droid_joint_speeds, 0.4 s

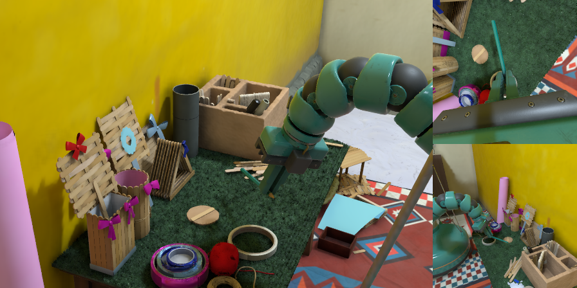R joints -13 4 22 30 -126 33 42, 588 -76 90, 28 23 -93, -6 -96 -26, 7. Torso joints 300. Camera -193 364 659, 81 -34 -48, -38 -93 3

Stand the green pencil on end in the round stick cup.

[-0.10, 0.11, 0.08, -0.02, 0.54, 0.04, 1.17, 1.00, 0.000]
